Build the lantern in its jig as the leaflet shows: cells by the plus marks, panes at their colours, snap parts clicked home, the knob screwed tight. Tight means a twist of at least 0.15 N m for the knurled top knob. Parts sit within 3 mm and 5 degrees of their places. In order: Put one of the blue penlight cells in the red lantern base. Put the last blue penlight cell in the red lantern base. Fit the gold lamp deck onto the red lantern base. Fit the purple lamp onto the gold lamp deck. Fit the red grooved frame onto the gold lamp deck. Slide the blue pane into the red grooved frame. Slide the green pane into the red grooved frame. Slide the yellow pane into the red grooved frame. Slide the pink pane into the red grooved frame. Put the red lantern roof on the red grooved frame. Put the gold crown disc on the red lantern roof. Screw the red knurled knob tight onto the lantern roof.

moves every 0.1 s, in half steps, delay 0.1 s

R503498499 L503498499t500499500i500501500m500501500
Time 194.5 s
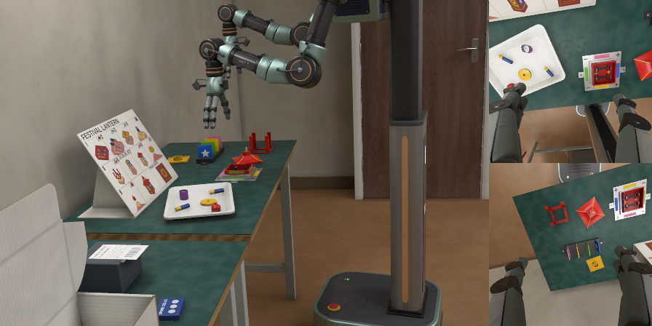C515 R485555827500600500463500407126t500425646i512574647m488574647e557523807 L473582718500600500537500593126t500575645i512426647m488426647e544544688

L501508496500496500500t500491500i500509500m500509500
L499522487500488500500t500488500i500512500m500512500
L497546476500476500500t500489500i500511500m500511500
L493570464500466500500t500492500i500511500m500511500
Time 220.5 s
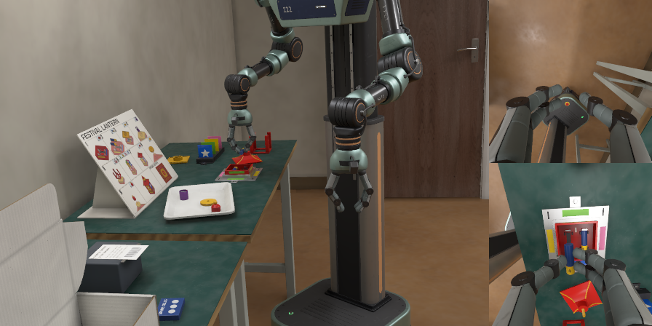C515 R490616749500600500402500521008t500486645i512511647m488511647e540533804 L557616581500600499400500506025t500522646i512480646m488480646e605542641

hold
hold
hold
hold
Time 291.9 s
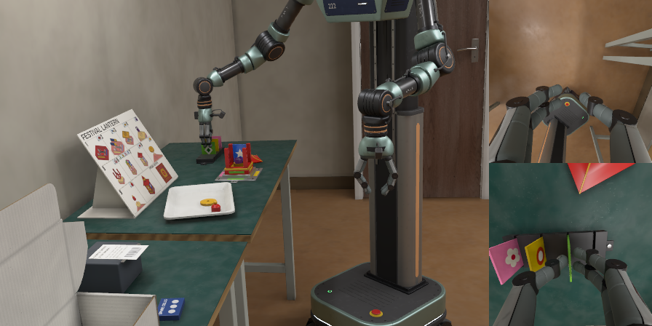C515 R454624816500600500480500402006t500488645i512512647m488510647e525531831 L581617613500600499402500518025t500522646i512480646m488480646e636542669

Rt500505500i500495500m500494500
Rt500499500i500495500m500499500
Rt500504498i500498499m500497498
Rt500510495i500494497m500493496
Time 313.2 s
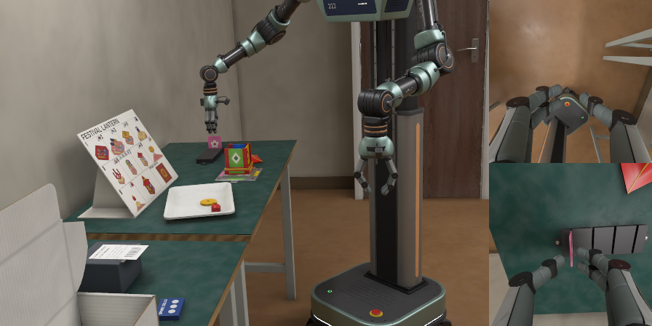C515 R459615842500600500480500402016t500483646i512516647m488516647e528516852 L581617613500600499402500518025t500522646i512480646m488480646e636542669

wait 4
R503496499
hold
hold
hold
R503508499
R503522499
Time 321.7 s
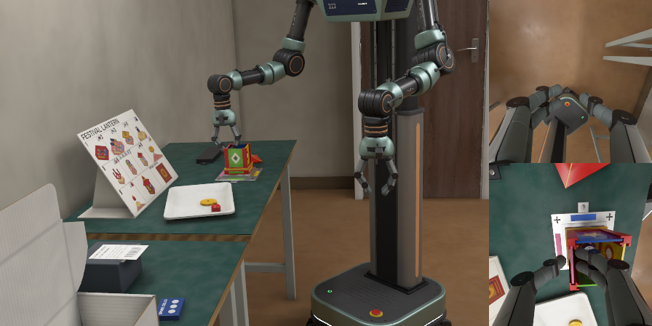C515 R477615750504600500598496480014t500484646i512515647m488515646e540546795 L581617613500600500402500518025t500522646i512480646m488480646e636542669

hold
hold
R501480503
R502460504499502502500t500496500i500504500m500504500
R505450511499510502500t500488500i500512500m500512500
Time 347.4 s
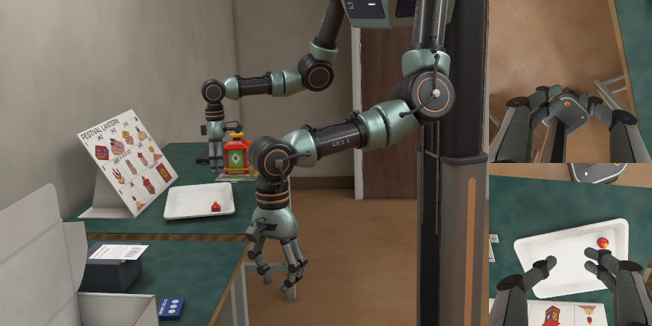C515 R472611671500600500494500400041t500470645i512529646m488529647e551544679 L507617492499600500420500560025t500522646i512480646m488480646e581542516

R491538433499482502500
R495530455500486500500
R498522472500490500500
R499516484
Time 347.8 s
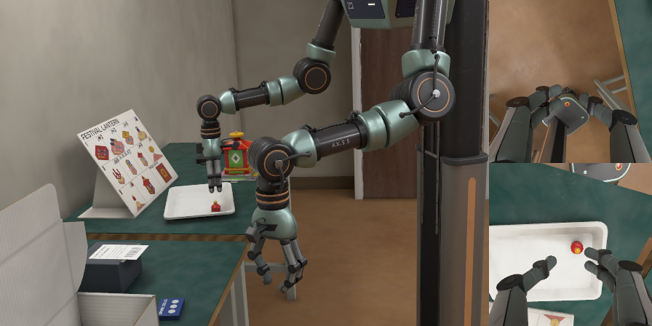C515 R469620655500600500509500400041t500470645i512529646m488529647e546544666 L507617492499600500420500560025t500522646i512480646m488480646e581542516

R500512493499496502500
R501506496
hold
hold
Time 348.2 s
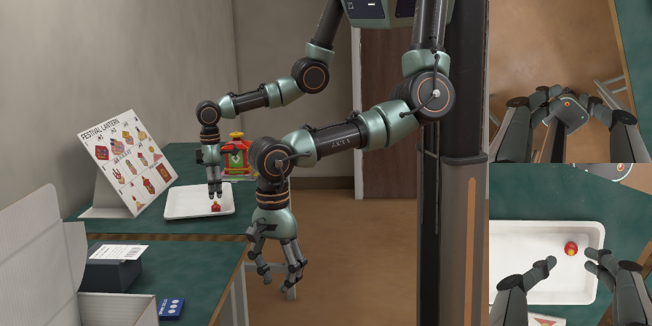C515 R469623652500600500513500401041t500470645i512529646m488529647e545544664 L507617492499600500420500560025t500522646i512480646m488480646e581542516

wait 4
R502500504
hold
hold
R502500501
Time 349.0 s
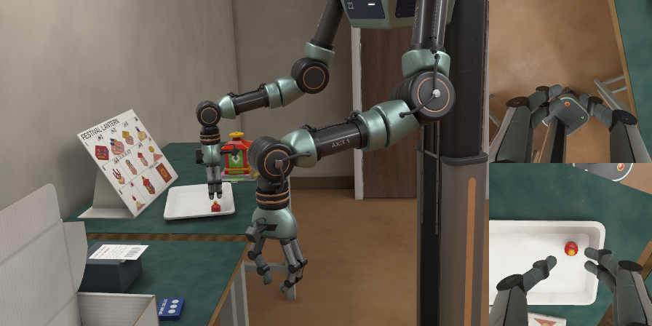C515 R469623653500600499513499401041t500470645i512529646m488529647e545544664 L507617492499600500420500560025t500522646i512480646m488480646e581542516

R501512503
R501524503503500499500
R501536503
R502540501500500500500t500503501i500497501m500496500
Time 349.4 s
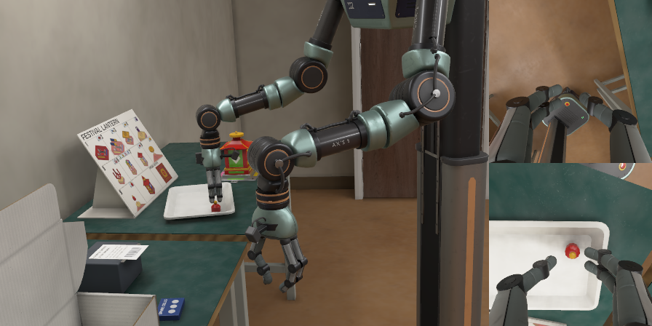C515 R469627653500600501513501401041t500470645i512529646m488529647e544543664 L507617492499600500420500560025t500522646i512480646m488480646e581542516

R502536501t500504501i500496501m500495500
R502526501t500505500i500496500m500495500
R502512501t500506500i500495500m500495500
Rt500506500i500494500m500495500
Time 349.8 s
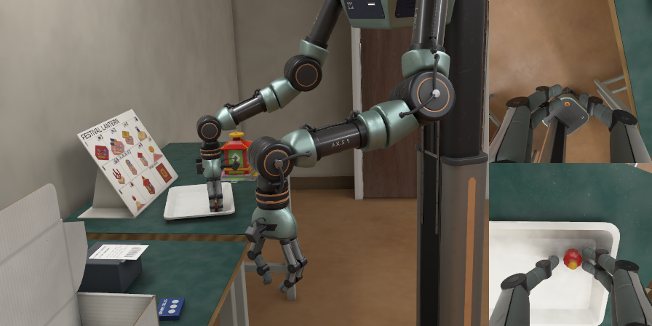C515 R469635653500600500513500401033t500474646i512525647m488524647e540541663 L507617492499600500420500560025t500522646i512480646m488480646e581542516

Rt500505500m500495500
Rt500506500i500495500m500495500
Rt500506500i500494500m500495500
Rt500501500i500494500m500498500
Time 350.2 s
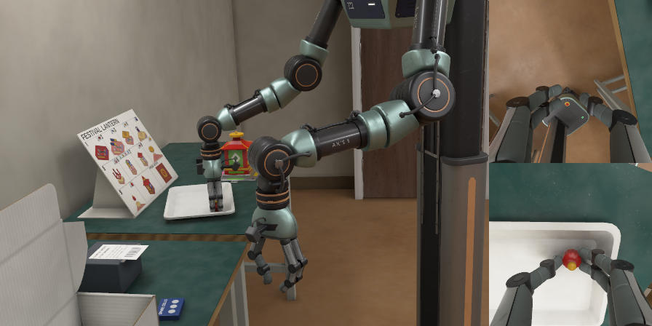C515 R469635653500600500513500401022t500481646i512520647m488519647e540541663 L507617492499600500420500560025t500522646i512480646m488480646e581542516

Rt500505498i500496499m500496499
Rt500513494i500491496m500490496
Rt500522490i500486494m500485494
Rt500522490i500484493m500484493
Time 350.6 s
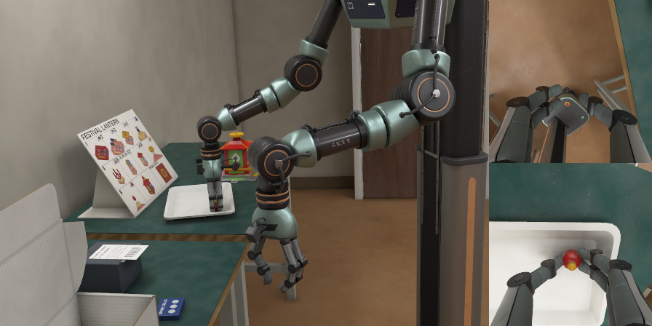C515 R469635653500600500513500401019t500482645i512518647m488518647e540541663 L507617492499600500420500560025t500522646i512480646m488480646e581542516

R502496501i500484494m500484494 L502494501
R502484501m500483494 L503478499
R503470502i500484494 L504458498
R509460504 L508436496
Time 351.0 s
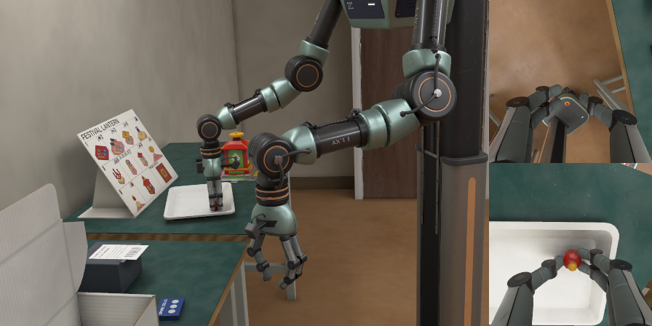C515 R469633653500600500513500401018t500483645i512518646m488518646e541542663 L507614491499600500420500560025t500522646i512480646m488480646e582541516

R517452507 L508420496
R530448513 L506426495501500498500
R538448519 L507446497
R536458518 L503470499
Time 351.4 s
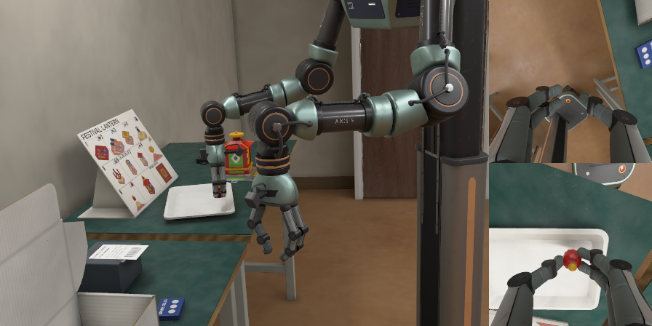C515 R473623655500600500513500401018t500483645i512518646m488518647e549545666 L508600490500600500420500560025t500522646i512480646m488480646e585540511

R526470515
R513484506
hold
hold
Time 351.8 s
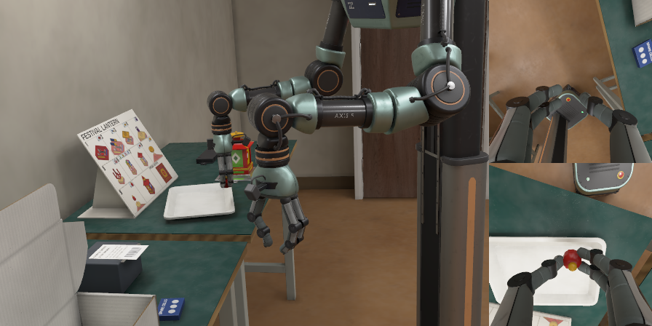C515 R478617657500600500513500401018t500483645i512518646m488518647e556547669 L508597490500600500420500560025t500522646i512480646m488480646e585539509

hold
B500500499
R503498502 B500498491
B500495476
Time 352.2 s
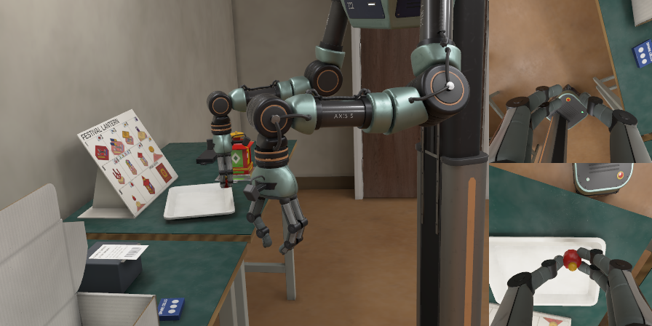C515 R478617657500600500512500401018t500483645i512518646m488518647e556547669 L508597490500600500420500561025t500522646i512480646m488480646e585539509

B501491460
B501488447
B501486438
B501485431
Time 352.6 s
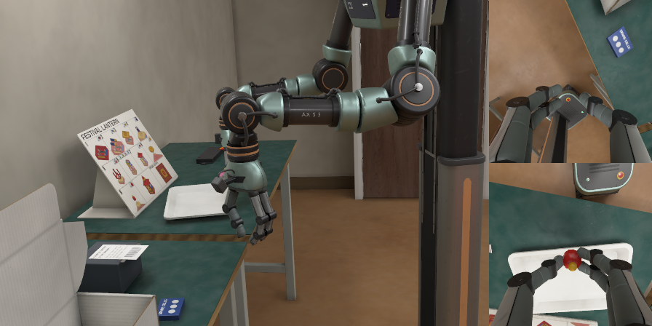C515 R484617677500600501500501400018t500483645i512518646m488518647e561547677 L492598507500600500429500570025t500522646i512480646m488480646e574539515

B501485432
B500487437
B500489447
B500492459
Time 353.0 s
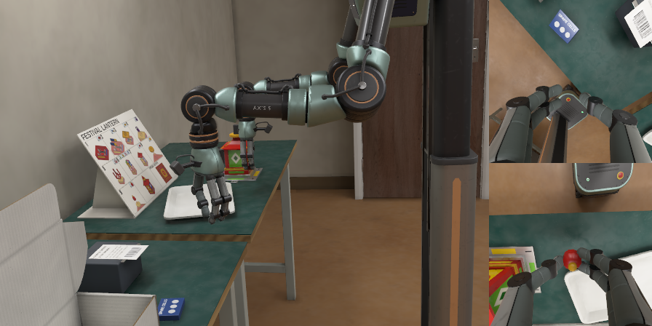C515 R498618705500600500480500402018t500483645i512518646m488518647e575547690 L473597537500600500444500583025t500522646i512480646m488480646e555539529

B500495476
R499498497
hold
hold
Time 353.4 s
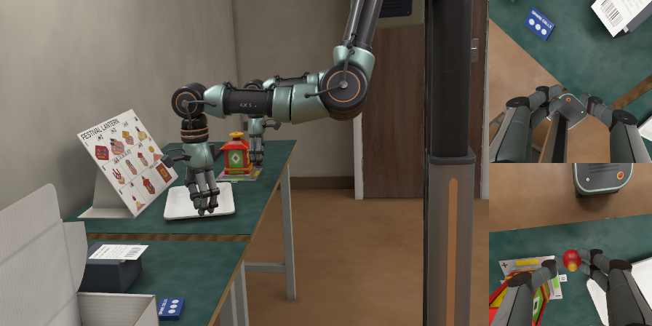C515 R504618713500600500474500403018t500483645i512518646m488518647e581547694 L469597547500600500449500586025t500522646i512480646m488480646e548539535

hold
hold
hold
R496484512500488500500
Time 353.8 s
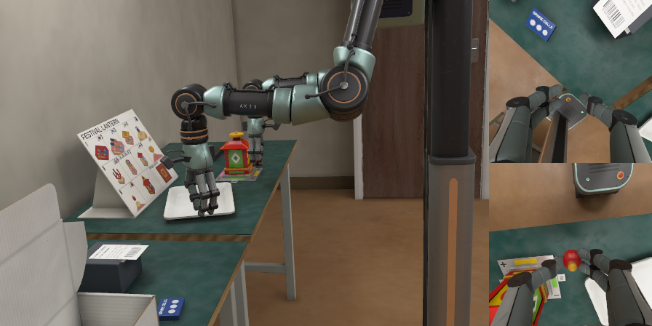C515 R504617712500600500474500403018t500483645i512518646m488518647e581547694 L469597546500600500449500586025t500522646i512480646m488480646e548539535

R490464522500474500500
R480442540500454500500
R471426560500438500500
R463418574500426500500
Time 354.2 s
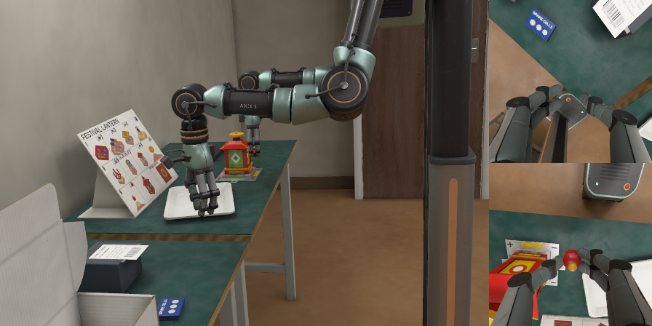C515 R501609719500600500499500400018t500483645i512518646m488518647e579546698 L469597546500600500449500586025t500522646i512480646m488480646e548539535

R459418584500420500500
R457424587500422500500
R458434585500426500500
R462452576500436500500
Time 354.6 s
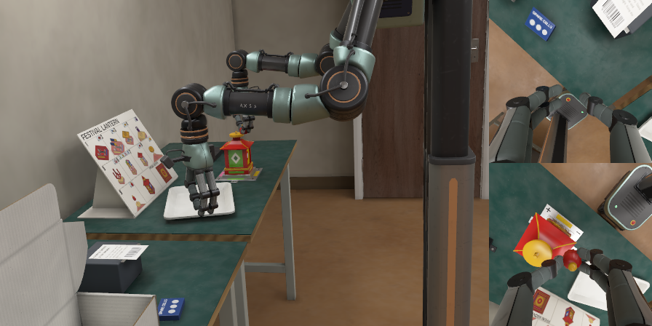C515 R491592737500600500554500416018t500483645i512518646m488517647e569539711 L469597546500600500449500586025t500522646i512480646m488480646e548539535

R472474558500452500500
R484496537502466501500
R493514517502480501500
R498518506
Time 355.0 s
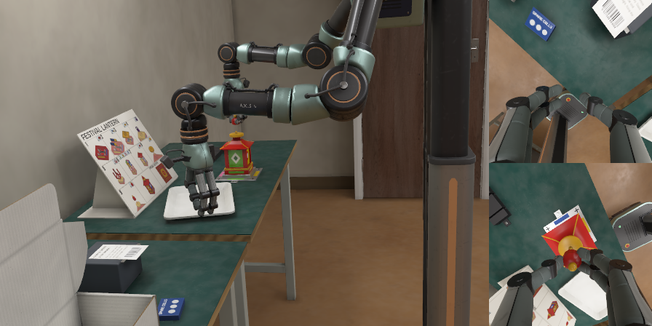C515 R486588748500600500578500437018t500483645i512518646m488517647e560531718 L469597546500600500449500586025t500522646i512480646m488480646e548539535

R500512500
R503506499
R503502499
hold
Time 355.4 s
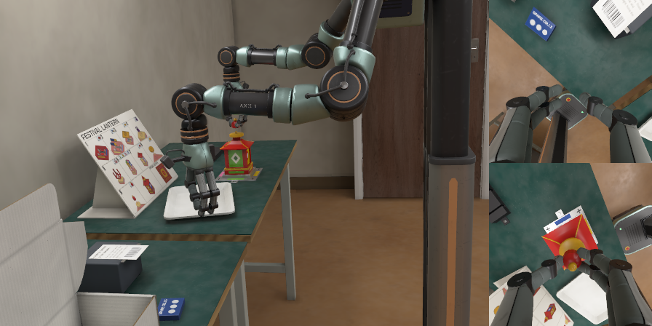C515 R485591748500600500579500439018t500483645i512518646m488517647e559531718 L469597546500600500449500586025t500522646i512480646m488480646e548539535

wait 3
R503498499500498500500
R502498497
R502496497500500500500
hold
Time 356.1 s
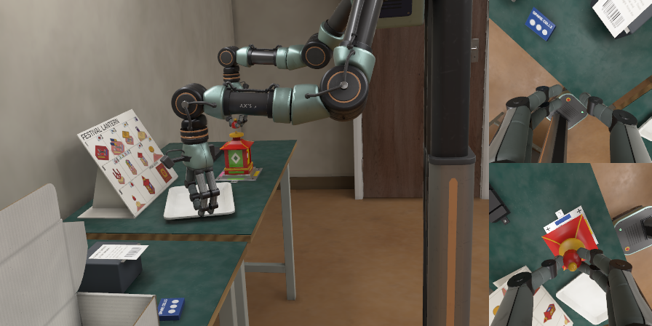C515 R485591748500600500580500439018t500483645i512518646m488517647e559531718 L469597546500600500449500586025t500522646i512480646m488480646e548539535

hold
hold
R502502501498500499500
R500506500498500496500
R499508497497500493500
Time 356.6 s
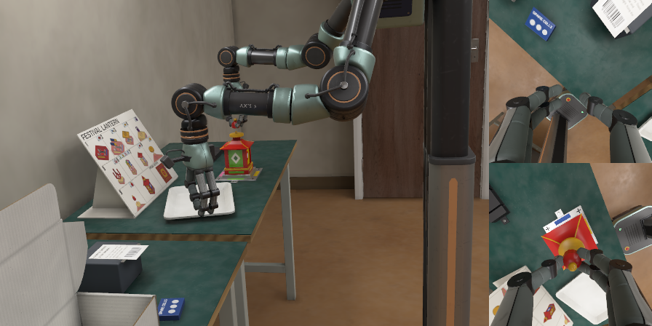C515 R485591748500600500579500439018t500483645i512518646m488517647e559531718 L469597546500600500449500586025t500522646i512480646m488480646e548539535

R502508497496500495500
R503508499
R504510501500500500500t500520492m500483493
R503510499
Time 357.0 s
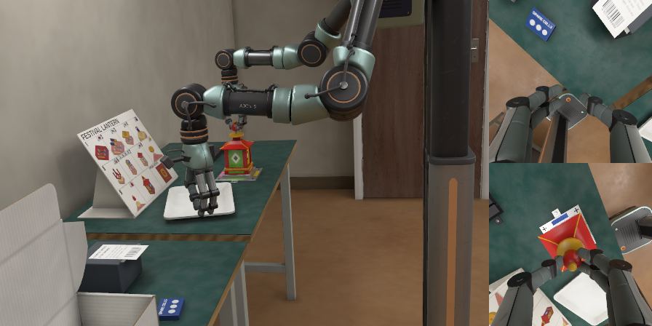C515 R485594748504600498579496439018t500483645i512518646m488517647e556529718 L469597546500600500449500586025t500522646i512480646m488480646e548539535

R504508498
R503502499
R503500499
hold
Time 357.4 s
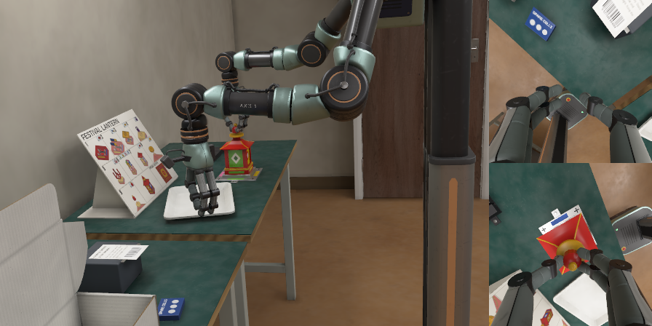C515 R485596748504600498579496439018t500483645i512517646m488517646e556529717 L469597546500600500449500586025t500522646i512480646m488480646e548539535

hold
hold
hold
R503498499500548500500
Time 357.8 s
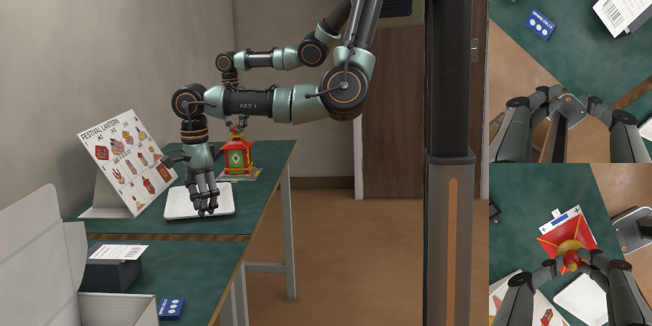C515 R485596748504600498579496439018t500483645i512518646m488518646e556529717 L469597546500600500449500586025t500522646i512480646m488480646e548539535

R504498501500594500500
R504498501500612500500
R504498501498616499500
R506498499498616499500
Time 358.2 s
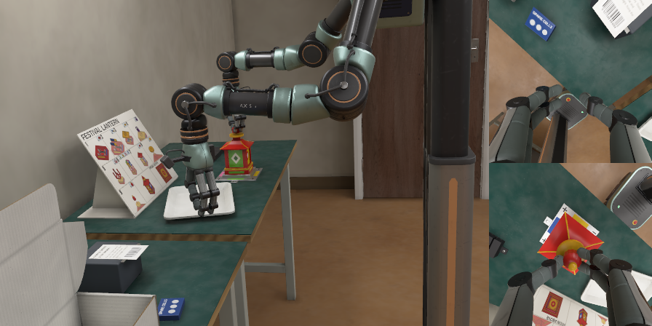C515 R485596748502600497537496407018t500483645i512517646m488517646e557529718 L469597546500600500449500586025t500522646i512480646m488480646e548539535

R506498499500616500500
R505498496500616500500
R505498496499616502500
R502498497499618502500
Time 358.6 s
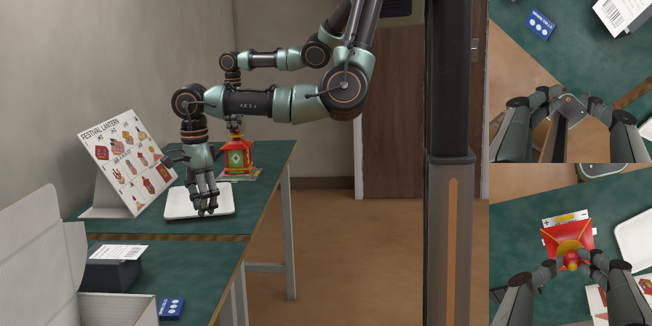C515 R486596748499600496455496411018t500483645i512517646m488517646e560531718 L469597546500600500449500586025t500522646i512480646m488480646e548539535

R502500497500616500500
R502498497500616500500
R501498496500616500500
R501498496499616502500
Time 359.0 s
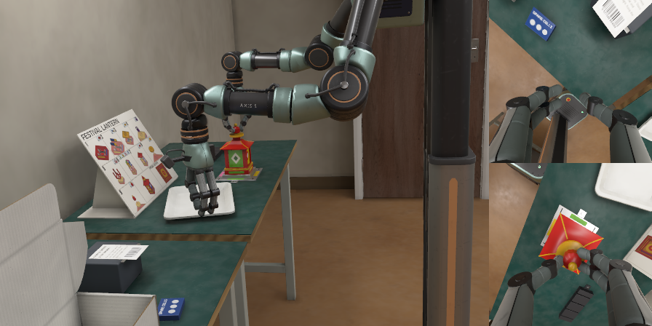C515 R486596747497600498403496475018t500483645i512517646m488517646e562532718 L469597546500600500449500586025t500522646i512480646m488480646e548539535

R501498496499614502500
R499500497500614500500
R499498497500616500500
R499498497500616500500
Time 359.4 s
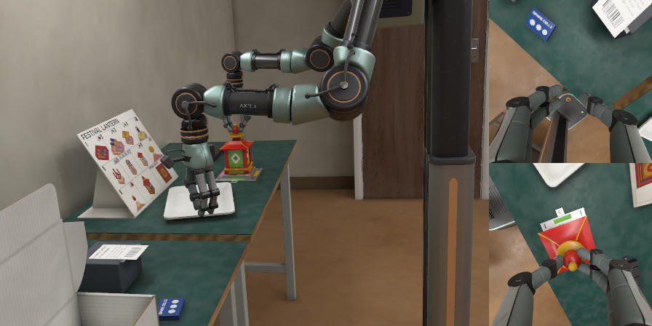C515 R486596747496600501417496556018t500483645i512517646m488518646e562533717 L469597546500600500449500586025t500522646i512480646m488480646e548539535

R498500499500616500500
R500500500500616500500
R500498500500616500500
R499498502500616500500
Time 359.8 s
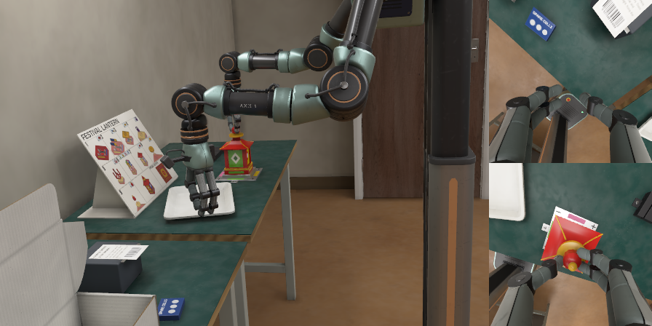C515 R486596747499600504488496599018t500483645i512517646m488518646e560533716 L469597546500600500449500586025t500522646i512480646m488480646e548539535

R499498502502618501500
R501498503502620501500
R501498503500620500500
R501498503500620500500t500515494i500488495m500487495
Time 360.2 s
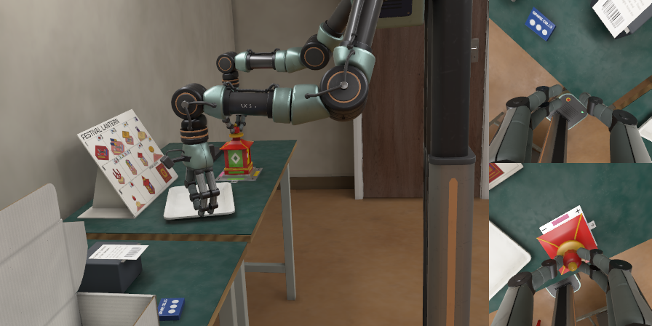C515 R485596747502600503568496573018t500483645i512517646m488518646e558531715 L469597546500600500449500586025t500522646i512480646m488480646e548539535

R503500502500620500500t500505499i500496499m500495499
R503498502500614500500t500499500i500501500m500501500
R503498502500574500500t500498500i500502500m500502500
Rt500497500i500503500m500503500
